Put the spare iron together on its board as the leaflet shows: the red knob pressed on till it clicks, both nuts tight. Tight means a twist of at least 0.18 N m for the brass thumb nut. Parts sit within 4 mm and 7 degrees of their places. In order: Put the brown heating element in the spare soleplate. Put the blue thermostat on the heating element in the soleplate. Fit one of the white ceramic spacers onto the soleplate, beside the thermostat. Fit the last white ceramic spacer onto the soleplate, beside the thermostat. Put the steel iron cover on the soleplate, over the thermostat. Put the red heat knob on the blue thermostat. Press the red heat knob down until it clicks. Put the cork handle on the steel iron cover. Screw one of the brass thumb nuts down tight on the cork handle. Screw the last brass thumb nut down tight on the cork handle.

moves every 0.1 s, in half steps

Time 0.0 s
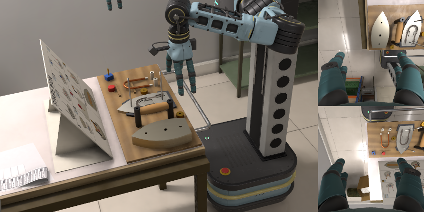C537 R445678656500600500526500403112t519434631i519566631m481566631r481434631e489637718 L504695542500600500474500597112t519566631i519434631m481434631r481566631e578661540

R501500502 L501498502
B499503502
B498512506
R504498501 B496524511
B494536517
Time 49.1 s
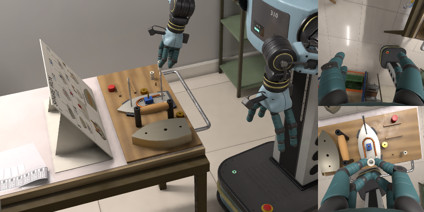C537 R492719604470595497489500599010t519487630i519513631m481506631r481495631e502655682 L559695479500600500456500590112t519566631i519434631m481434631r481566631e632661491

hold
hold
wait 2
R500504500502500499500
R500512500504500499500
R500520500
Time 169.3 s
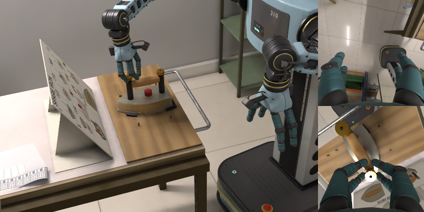C537 R463725595517598496478500402007t519486629i519509627m481518630r481481630e496667661 L559695479500600500456500590112t519566631i519434631m481434631r481566631e632661491

Rm500509501r500492501
Ri500508501m500506501r500495501
R501498502m500502500r500498500
hold
R498498506500474500500
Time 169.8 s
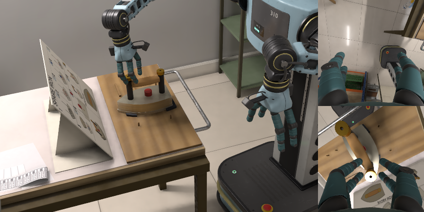C537 R463725595517598496478500402036t519474631i519526631m481526631r481474631e496667661 L559695479500600500456500590112t519566631i519434631m481434631r481566631e632661491

R497500512499426502500
R492500514499380504500
R490502514498350506500
R489500511498336506500
R488502507499332504500
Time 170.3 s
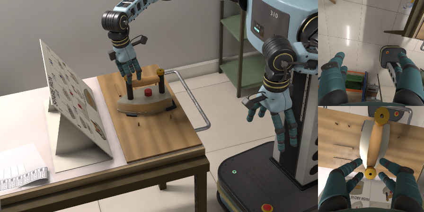C537 R461725597514599506545499411036t519474631i519526631m481526631r481474631e496668657 L559695479500600500456500590112t519566631i519434631m481434631r481566631e632661491

R489502503497330503500
R490502499497328503500
R495500497495328503500e500492506
R498500493496328501500
R502500492496330499500
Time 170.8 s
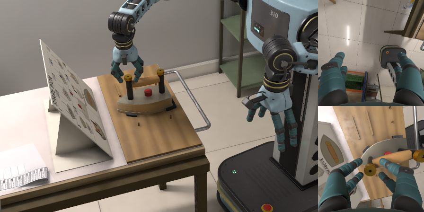C537 R459725596500599512600500500036t519474631i519526631m481526631r481474631e496667657 L559695479500600500456500590112t519566631i519434631m481434631r481566631e632661491

R505500495496330499500
R509500496495328497500
R510500501495328497500
R513500506497328495500
R512500509497330495500
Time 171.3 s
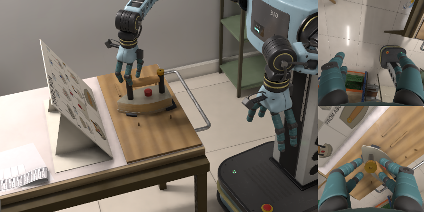C537 R460726595492600503534500594036t519474631i519526631m481526631r481474631e496668663 L559695479500600500456500590112t519566631i519434631m481434631r481566631e632661491

R513500514499330496500
R509500519499330496500e500506531
R504498522501328496500e501504527
R498498524503328495500e503504521
R492498523503328497500e501506513
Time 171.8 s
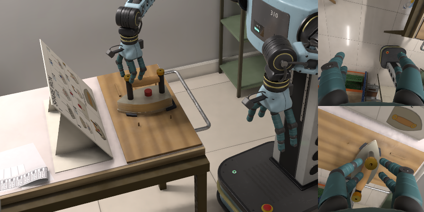C537 R461726598496600497431499572036t519474631i519526631m481526631r481474631e496669669 L559695479500600500456500590112t519566631i519434631m481434631r481566631e632661491

R484498521505328497500
R479498515505328497500
R476498506506328500500
R475500500506328500500
R477500492506330502500
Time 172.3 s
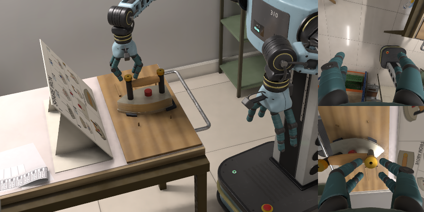C537 R457726600500600499405500470036t519474631i519526631m481526631r481474631e496670668 L559695479500600500456500590112t519566631i519434631m481434631r481566631e632661491

R482498491504356501500t500512500i500488500m500488500r500512500
R489498493502402501500
Rt500502499i500497499m500497499r500502499
Rt500504498i500493498m500494498r500505498
Rt500508497i500487495m500490496r500510496
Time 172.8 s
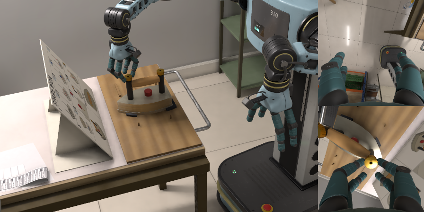C537 R455725599500600500433500426022t519481631i519519631m481516630r481483630e496671664 L559695479500600500456500590112t519566631i519434631m481434631r481566631e632661491

Rt500511497i500483494m500486495r500514495
hold
Rt500511496i500483493m500493497r500508497
hold
Rr500504499
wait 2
R508498508499550502500
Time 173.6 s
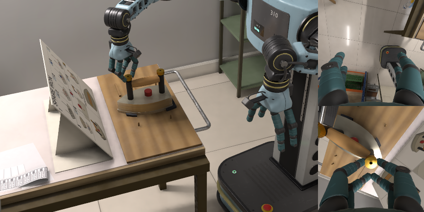C537 R455725599500600500433500425020t519482631i519518631m481506627r481493627e496671664 L559695479500600500456500590112t519566631i519434631m481434631r481566631e632661491

R513498512499598502500
R522498512499642502500e503492521
R524498511498660499500e502490517
R528500505498668499500
R529500500498670499500
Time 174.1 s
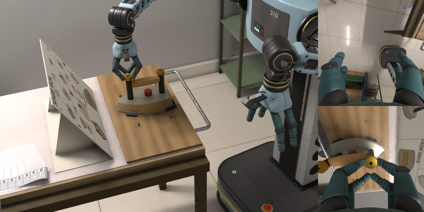C537 R458726600499600500400499495020t519482630i519518631m481506627r481493627e496670667 L559695479500600500456500590112t519566631i519434631m481434631r481566631e632661491

R528498495500672500500
R526498488500672500500
R521498485500672500500
R518498480498670499500e499492481
R512498478498670499500e499492479
